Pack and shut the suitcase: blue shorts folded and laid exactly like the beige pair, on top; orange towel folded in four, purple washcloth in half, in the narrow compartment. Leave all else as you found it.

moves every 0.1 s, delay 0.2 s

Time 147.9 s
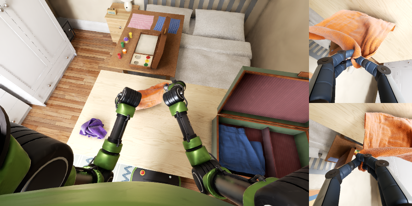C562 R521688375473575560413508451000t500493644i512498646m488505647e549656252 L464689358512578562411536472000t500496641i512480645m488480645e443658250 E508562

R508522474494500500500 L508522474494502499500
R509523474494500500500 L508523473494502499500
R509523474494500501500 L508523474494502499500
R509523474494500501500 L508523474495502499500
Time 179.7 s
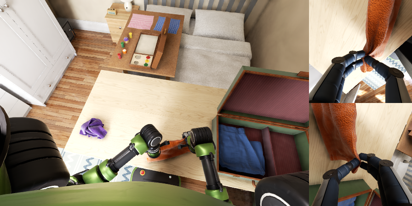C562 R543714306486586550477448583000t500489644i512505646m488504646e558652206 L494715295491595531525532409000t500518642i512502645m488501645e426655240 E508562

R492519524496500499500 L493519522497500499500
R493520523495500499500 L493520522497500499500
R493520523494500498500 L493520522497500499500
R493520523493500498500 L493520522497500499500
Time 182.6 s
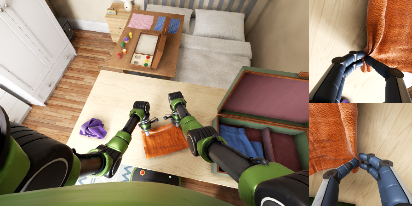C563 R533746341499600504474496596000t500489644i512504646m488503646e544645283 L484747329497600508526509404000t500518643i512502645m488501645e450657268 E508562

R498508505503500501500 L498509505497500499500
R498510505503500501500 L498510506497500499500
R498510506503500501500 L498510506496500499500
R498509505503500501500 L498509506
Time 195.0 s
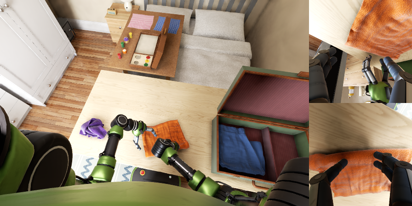C562 R520746293496600504403497476059t500462645i512537647m488538646e562657230 L488733307534585460582493556109t500564646i512437647m488437647e443657239 E508562

L523508526514510509500
L523511526514510509500
L523514526514510509500
L523518527514509508500
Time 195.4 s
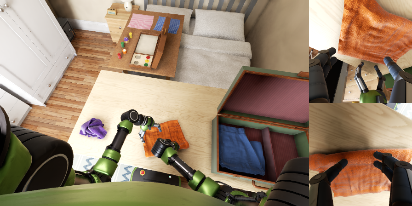C562 R520746293496600504403497476059t500462645i512537647m488538646e562657230 L495734316520593470589496546109t500564646i512437647m488437647e442657246 E508562

L523521527514509507500
L522523526513509506500
L520524524512508506500
L518524521511507505500
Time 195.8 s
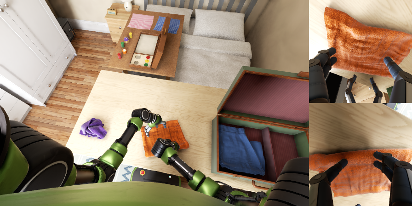C562 R520746293496600504403497476059t500462645i512537647m488538646e562657230 L502740326508598484594498535109t500564646i512437647m488437647e445658255 E508562

L513523516509505504500
L508521509506504502500
L503519503504502501500
L501515500
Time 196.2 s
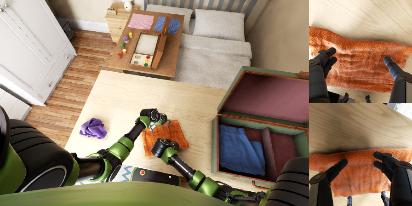C562 R520746293496600504403497476059t500462645i512537647m488538646e562657229 L509748334501600496596500527109t500564646i512437647m488437647e450657264 E508562

L500511499
hold
L500502499500500500500
hold
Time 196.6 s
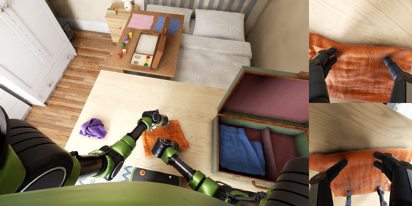C562 R520746293496600504403497476059t500462645i512537647m488538646e562657229 L509754335499600500597501525109t500564646i512437647m488437647e452657267 E508562

hold
L499500501
L499500503
L498500505
L498500507
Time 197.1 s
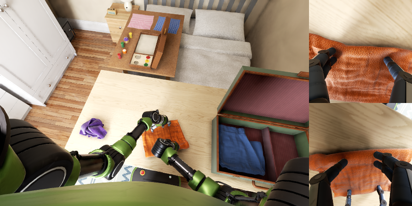C562 R520746293496600504403497476059t500462645i512537647m488538646e562657230 L509755335499600500597501525109t500564646i512437647m488437647e453657267 E508562

L497500510
L496500512
L496499514
L496500514
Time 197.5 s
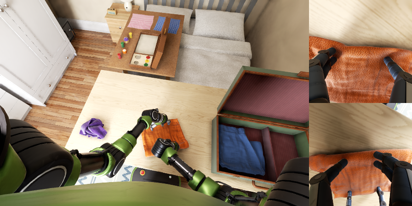C562 R520746293496600504403497476059t500462645i512537647m488538646e562657230 L509755338499600500597501525110t500564646i512437647m488437647e454656269 E508562

L496500513
L496500513
L496500512
L497500510
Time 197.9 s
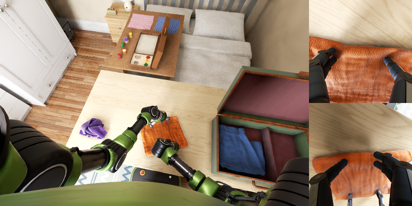C562 R520746293496600504403497476059t500462645i512537647m488538646e562657230 L508755343499600500597501525110t500564646i512437646m488437647e455655273 E508562

L497499508
L498500506
hold
hold
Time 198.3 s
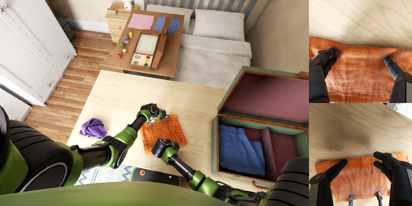C562 R520746293496600504403497476059t500462645i512537647m488538646e562657229 L507755346499600500597501525110t500564646i512437646m488437647e456654276 E508562

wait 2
R499499501 L499500501i500501501
R499500503 L498500503
R498500505 L498500506
R498501507 L497500509i500501500
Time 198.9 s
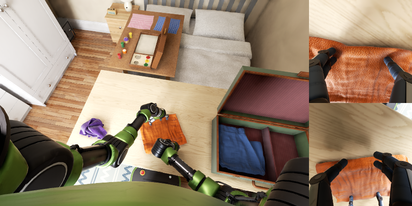C562 R520746293496600504403497476059t500462645i512537647m488538646e562657230 L506755347499600500597501525110t500564646i512437647m488437647e456654277 E508562

R497501510 L497500512
R497501512 L496500513
R496501513 L496499515
R496501513 L495499515
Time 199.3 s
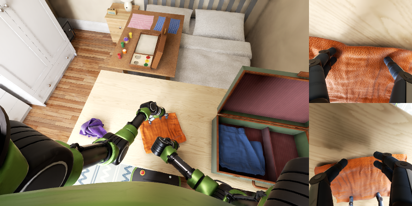C562 R520746295496600504403497476059t500462645i512537647m488538646e560657231 L506755350499600500597501525109t500564646i512438647m488437647e457653280 E508562

R496501512 L496500514
R497501510 L496500511
R498501508 L497500508t500500499i500500499
R498501505 L498499506
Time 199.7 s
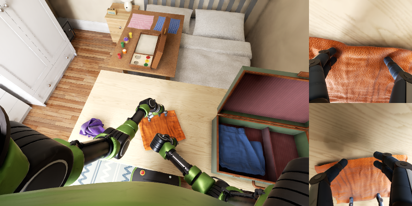C562 R518747300496600504403497476059t500462645i512537647m488538646e557658234 L504755355500600500597501525109t500564646i512438647m488437647e458652285 E508562

R498500503 L499500503i500499500m500501500
Li500499500
hold
Lt500499501
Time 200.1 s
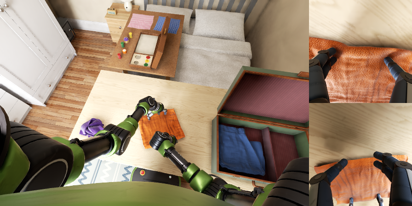C562 R518747302496600504403497476059t500462645i512537647m488538646e555658235 L504755358499600500597501525109t500564645i512438646m488437647e459651287 E508562

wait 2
R499500506 L500496500499500500500t500490500i500509500m500509500
R497500512 L499493500t500487500i500513500m500512500
R496500518500499500500 L499490500498499501500t500488500i500513500m500512500
R495500519 L499491500498499501500t500488500i500513500m500512500
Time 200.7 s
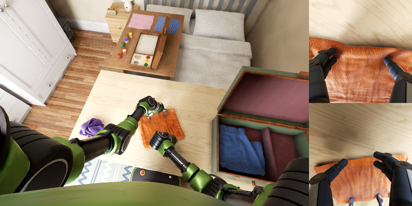C562 R518747303496600504403497476059t500462645i512537647m488538646e555658236 L504755358499600499597501525106t500562645i512439646m488439647e459650288 E508562

R496501518 L500493500498499501500t500488500i500513500m500512500
R496501516 L500495499498499501500t500494500i500506500m500506500
R497502515 Lt500488499i500510500m500509500
R496502514 L500498499499500500500t500497500i500503500m500503500
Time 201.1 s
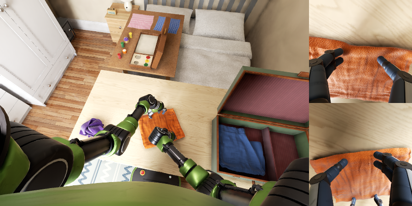C563 R516747309496600504403497475059t500462645i512537647m488538646e552658240 L504752358499600497597502526073t500546645i512455646m488455647e459651287 E508562

R497503513 Lt500493500i500506500m500506500
R497503512 Lt500501500i500501500m500502500
R497503510500499500500 Lt500501500
R497503509 Li500499500
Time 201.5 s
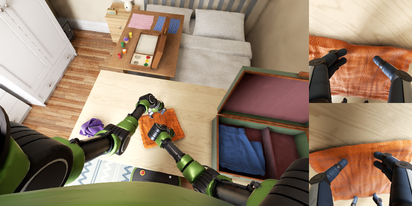C562 R515748313496600504403497475059t500462645i512537647m488538646e548657244 L503751358498600496596503526060t500538645i512462646m488461647e459650287 E508562

R498504507
R499504506
R499504504
R499504504
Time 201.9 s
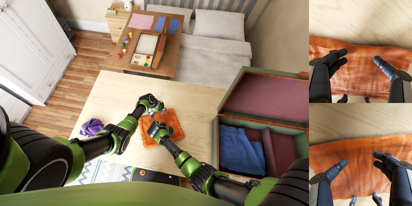C563 R514750318496600504404497474059t500462645i512537647m488538646e546657248 L504751358498600496597503526059t500539645i512463646m488462647e459650287 E508562

R499505502 L500501499
R499506501 L500503499
R499507500 L500505499
R500507500 L500506499
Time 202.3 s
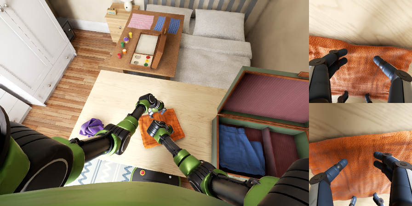C563 R514751319496600504404497474059t500462645i512537647m488538646e545656250 L504751358498600496597503526059t500539645i512463646m488462647e459650287 E508562

R500508501 L500507499
R500508501 L500508499
L500506499
R500503499 L500503499
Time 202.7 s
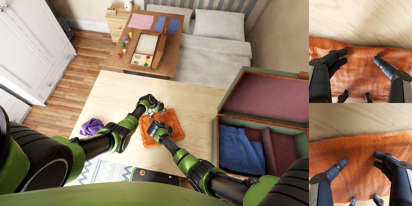C563 R514754319496600504404497474059t500462645i512537647m488538646e544656251 L504754358498600496597503526059t500539645i512462646m488462647e460650289 E508562

hold
hold
Rt500504500i500496500m500496500 Lt500496500i500504500m500504500
Rt500505500i500495500m500495500 Lt500495500i500505500m500505500
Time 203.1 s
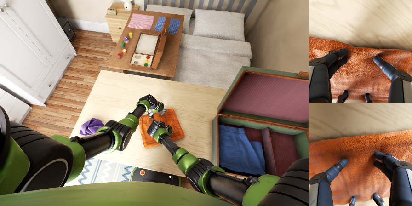C562 R514755320496600504403497474059t500461645i512537646m488538646e543656253 L504755358498600496597503526059t500539645i512462646m488462647e460649291 E508562

hold
Rt500505500i500495500m500495500 Lt500495500i500505500m500505500
Rt500505500i500495500m500495500 Lt500495500i500505500m500505500
Rt500505500i500495500 Lm500505500
Rt500505500i500495500m500495500 Lt500495500i500505500m500505500
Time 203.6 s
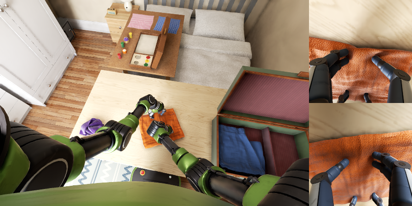C562 R514755320496600504404497474051t500465645i512533646m488533646e543656253 L504755358498600496597503526051t500534645i512466646m488467647e460649291 E508562

Rt500505500i500495500m500495500 Li500505500m500505500
Rt500505500i500495500m500495500 Lt500496500m500505500
Rt500505500i500495500m500495500 Lt500496500i500505500m500505500
Rt500505500i500495500m500495500 Lt500496500i500505500m500505500
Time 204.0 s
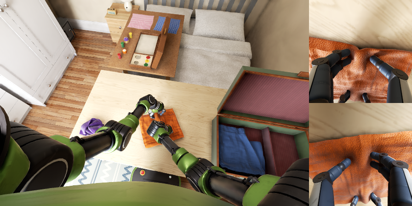C562 R514755320496600504404497474042t500470645i512529646m488529646e543656253 L504755358498600496597503526042t500530645i512470646m488472647e460649291 E508562

Rt500505500i500495500m500495500 Lt500496500m500505500
Rt500505500i500495500m500495500 Lt500496500i500505500m500505500
Rt500505500i500495500m500495500 Lt500496500m500506500
Rt500505500i500495500m500495500 Lt500496500i500504500
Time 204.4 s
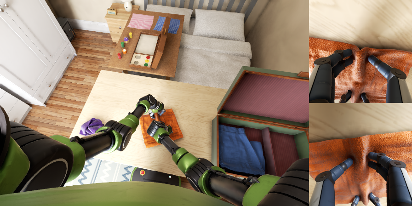C562 R514755320496600504404497474032t500475645i512525646m488524647e543656253 L504755358498600496597503526034t500526645i512474646m488477647e460649291 E508562

Rt500505500i500495500m500495500 Lt500496500i500504500m500506499
Rt500505500i500495500m500495500 Lt500496500i500504500m500506499
Rt500505500i500495500m500495500 Lt500496500i500504500
Rt500505500i500495500m500495500 Lt500496500i500504500m500505500
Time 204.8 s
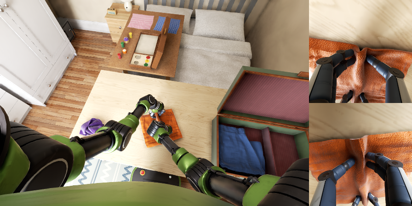C562 R514755320496600504404497474023t500479645i512520646m488519647e543656253 L504755358498600496597503526026t500523645i512478646m488482647e460649291 E508562

Rt500505500i500495500m500494500 Lt500495500i500504500m500505500
Rt500505500i500495500m500494500
Rt500506500i500495500m500494500 Lt500495500i500504501m500505500
Rt500501499i500495500m500494499 Lt500495500m500505500
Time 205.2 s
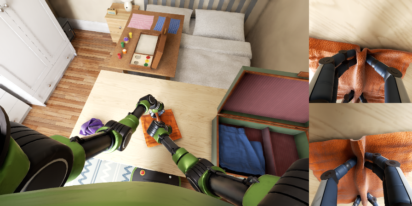C562 R514755320496600504404497474016t500483646i512516646m488515647e543656253 L504755358498600496597503526019t500520645i512481646m488485647e460649291 E508562

Ri500495500m500493499 Lt500495500i500504501m500506500
Ri500494500m500493499 Lt500494500i500505500m500506500
Ri500494500 Lt500498499i500506499m500507499
Rt500501500i500494500m500493500 Lt500499499i500506500m500508499
Rt500507498i500495498m500494498 Li500506500m500503499
Rt500519492i500486493m500486493 Li500506500
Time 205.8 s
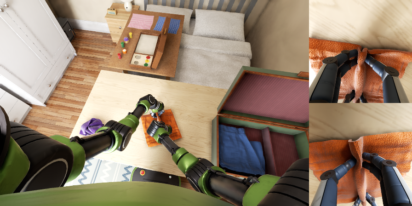C562 R514755320495600504404497474010t500482646i512511647m488509647e543656253 L504755359498600496597503526011t500517647i512487647m488490648e460649291 E508562

Rt500529485i500479489m500478488 Li500507499
Rt500530484i500478488m500477487 Li500504499
Ri500479489 Lt500487495i500509496m500511495
Lt500477489i500517492m500519491
Rt500527485 Lt500470483i500523488m500525487
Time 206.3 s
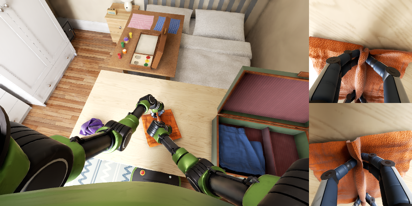C562 R514755320495600504404497474004t500486644i512507646m488507647e543656253 L504755358498600496597503526008t500516646i512492647m488492647e460649291 E508562

hold
hold
Li500521489
Lt500472485
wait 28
R501499498 L500499499
R501496498 L500496499
R501492498 L500491499499500500500
R501488498 L500487499
R501483498501500500500 L500481499498500499500
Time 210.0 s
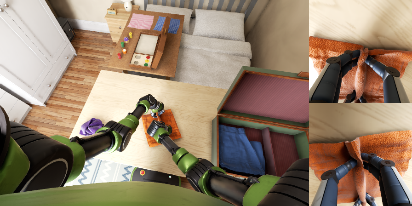C562 R514754320495600504404497474004t500486644i512507645m488507647e543656252 L504754358498600495597503526005t500515645i512493646m488493647e460649290 E508562

R500478498 L500478499
R500474498502500500500 L500473500498500499500
R500471498 L500471499498499500500
R500469499502500500500 L499469500497499500500
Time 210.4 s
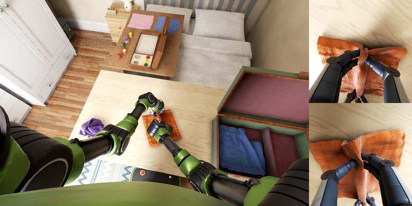C563 R514749320495600505404497474004t500486644i512507645m488507647e545657249 L504748358499600494597503526005t500515645i512493646m488493647e458651287 E508562

R501468499 L499468500
R500468500501499500500 L498468500497499499500
R500468500501498500500 L497468500
R500469501501497500500 L496468501498498499500
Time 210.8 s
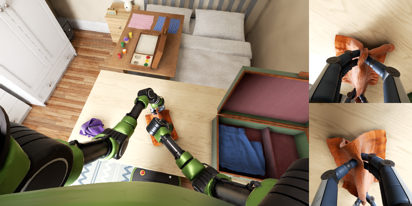C563 R514738320495600507404497474004t500486644i512507645m488507647e548657245 L503738358499600491596503526005t500515645i512493646m488493647e457652283 E508562

R499469502501497500500 L495468501498497500500
R499469502501496500500 L494469501498496500500
R499469502501496500500 L494469502499495500500
R499469503501495499500 L493469502499495500500
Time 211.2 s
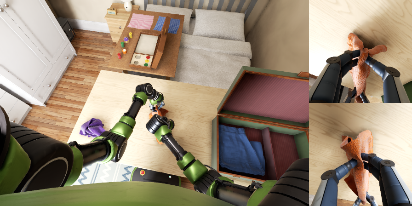C563 R514729320495600508404497471004t500486644i512507645m488507647e550658242 L502729358500599489596503528005t500515645i512493646m488493647e455653281 E508562

R499470504501494499500 L492469502499494500500
R498470505500493499500 L490469502500494500500
R498470505500493499500 L489470502500493500500
R498470506500492499500 L488471502500492501500
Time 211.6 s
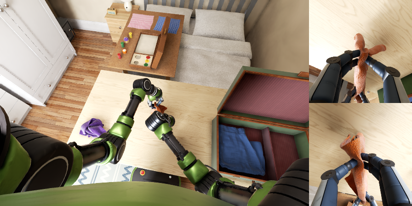C563 R513717322495600508406498465004t500486644i512507645m488507647e551658241 L500717359501599487594503534005t500515645i512493646m488493647e454654279 E508562

R498471507500491499500 L487471503500491501500
R498472508500490499500 L486471503501491501500
R497472509499490498500 L485472503501490501500
R497473510499489498500 L484473502502490501500
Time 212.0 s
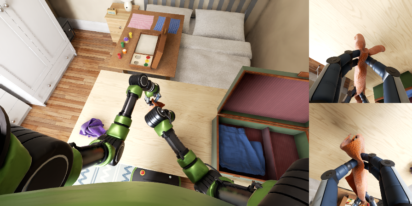C563 R513708325495600508410499456003t500486644i512507645m488507647e550658242 L496707361502599488590504543005t500515645i512493646m488493647e453654278 E508562

R496473511499488498500 L484473502502489501500
R496475512499487498500 L482474502502488501500
R496476513499487498500 L481475502503487501500
R496478514499486498500 L481478502503486501500
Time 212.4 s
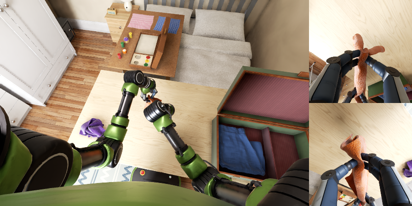C563 R512698328496600506417500445003t500486644i512507645m488507647e548657245 L490698362502599490585503553005t500515645i512493646m488493647e451655276 E508562

R496481515498486498500 L481481502503486501500
R496485514498487499500 L483485502503487501500
R496488513499488499500 L485489502503489501500
R496492510499490499500 L488493501502490500500
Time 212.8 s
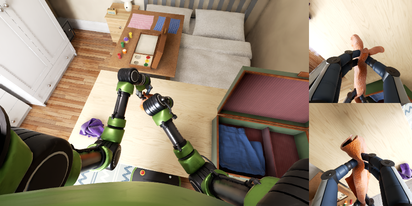C562 R510691333498600503427501432003t500486644i512507645m488507647e546657249 L484691363503600494575502566005t500515645i512493646m488493647e450656273 E508562

R497494508500491499500 L490495500502492500500
R498497505499494499500 L492497499501493500500
R499498504500495500500 L494498499501495501500
R499499502500497500500
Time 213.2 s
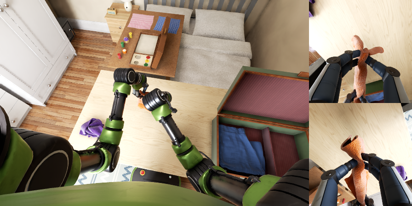C563 R509689337498600502435500424003t500486644i512507645m488507647e544656253 L480689364503600497568500574005t500515645i512493646m488493647e449656271 E508562

hold
hold
hold
hold
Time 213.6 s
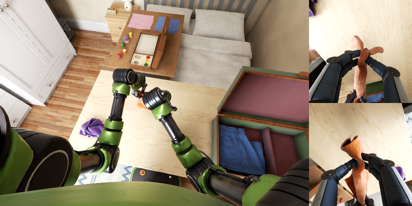C563 R508689338499600501437500422003t500486644i512507645m488507647e543656254 L478689364503600497565500576005t500515645i512493646m488493647e448656270 E508562

hold
R501499497
hold
hold
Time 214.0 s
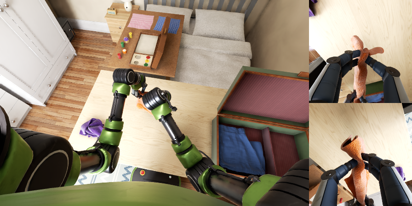C563 R508689338499600501437500422003t500486644i512507645m488507647e543656253 L479689364503600497565500576005t500515645i512493646m488493647e448656270 E508562

hold
hold
hold
B500500498
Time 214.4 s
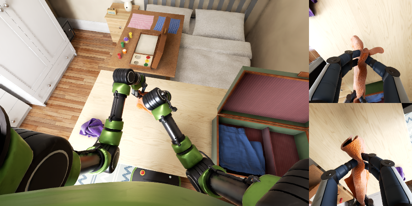C563 R509689338498600501437500422003t500486644i512507645m488507647e544656253 L479689364503600497565500576005t500515645i512493646m488493647e448656270 E508562

B501498492
B501496484
B502493475
B503491466
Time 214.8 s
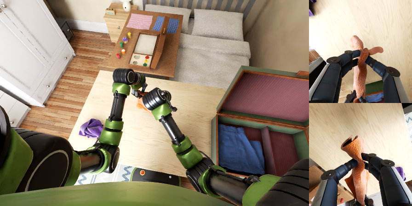C562 R509689338499600501437500422003t500486644i512507645m488507647e544656254 L479689364503600497565500576005t500515645i512493646m488493647e449656270 E508562

B504489457
B503487449
B504485442
B504483435
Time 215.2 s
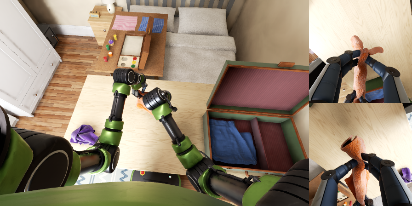C563 R509689338499600501437500422003t500486644i512506645m488507647e543656254 L479689364503600497565500576005t500515645i512493646m488493647e447656269 E508562

B505482429
B505480424
B505479420
B505478417
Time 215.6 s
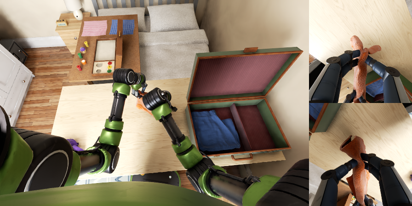C563 R509689338499600501438500422002t500486644i512505645m488507647e542656254 L479689364503600497565500576005t500515645i512493646m488493647e447656269 E508562

B505478414
B506477412
B505477412
Ri500482490 B505477413
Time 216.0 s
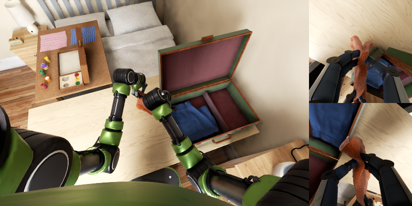C563 R508689338498600501438500422002t500487644i512505645m488507647e542656254 L479689363503600497565501576004t500515645i512493646m488493646e446656268 E508562

B505478414
B506479416
B505480420
B505480424
